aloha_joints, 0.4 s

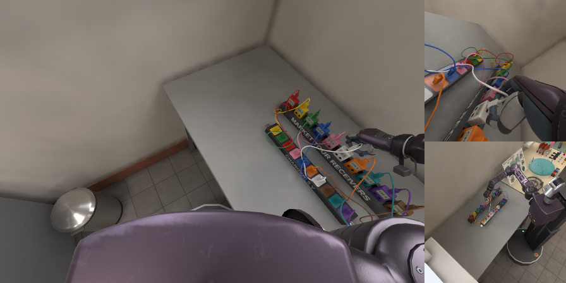R joints 82 97 -117 90 139 -30 -75, 353 -474 913, 6 -1 -100, 87 49 5, 3, tips 14 27 90, 16 48 92, 5 38 53, -8 36 47, -19 35 43. Torso joints 733. Base. Head 0 63. Camera 113 -4 1434, 45 0 -89, 0 -100 0
[1.438, 1.701, -2.035, 1.573, 2.419, -0.521, -1.306, 0.04, 0.014, 0.027, 0.090, 0.016, 0.048, 0.092, 0.005, 0.038, 0.053, -0.008, 0.036, 0.047, -0.019, 0.035, 0.043, 0.733, 0.000, 0.000, 0.000, -0.001, 1.099]

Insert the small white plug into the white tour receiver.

[1.450, 1.690, -2.011, 1.521, 2.431, -0.598, -1.294, 0.00, 0.017, 0.048, 0.078, 0.020, 0.028, 0.077, 0.005, 0.038, 0.052, -0.009, 0.036, 0.048, -0.018, 0.035, 0.044, 0.733, 0.000, 0.000, 0.000, 0.002, 1.098]
